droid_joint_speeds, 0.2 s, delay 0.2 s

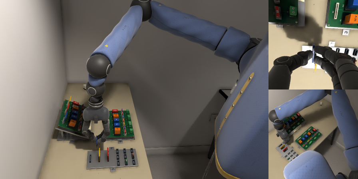R joints 105 11 -115 106 -65 8 -23, 671 84 85, 0 0 -100, -89 -45 0, 0, tips 0 -11 176, 15 11 178, -15 11 178. Torso joints 705. Base. Camera 312 746 748, 25 -84 -47, -94 -32 7

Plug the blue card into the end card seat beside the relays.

[0.08, 0.35, -0.10, 0.17, -0.02, 0.03, -0.21, 1.00, 0.000, 0.000, 0.000, 0.000, 0.000, 0.000, 0.000, 0.000, 0.000, -0.003, 0.000, 0.000, 0.00]
